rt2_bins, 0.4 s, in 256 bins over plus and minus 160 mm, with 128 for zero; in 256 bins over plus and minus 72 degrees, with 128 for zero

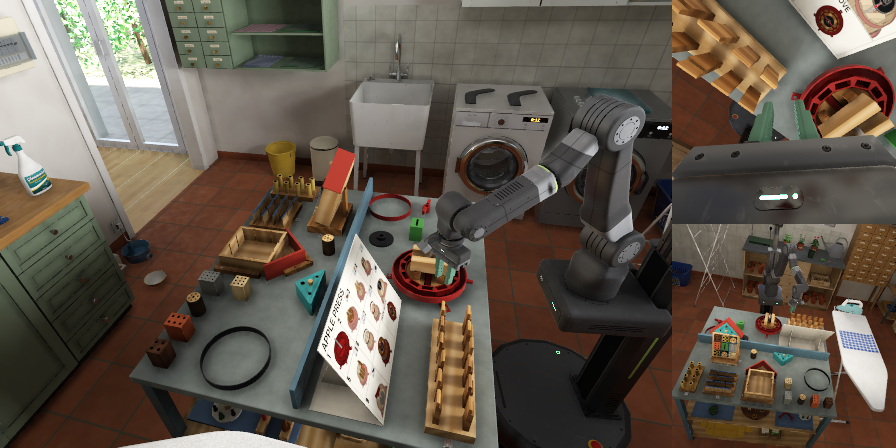R 544 151 215, 0 0 -100, 64 -77 0, 26. Base. Camera 720 960 979, 12 -80 -59, -99 -12 -4

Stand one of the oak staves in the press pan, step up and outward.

0 133 209 126 128 128 183 195 128 128 128
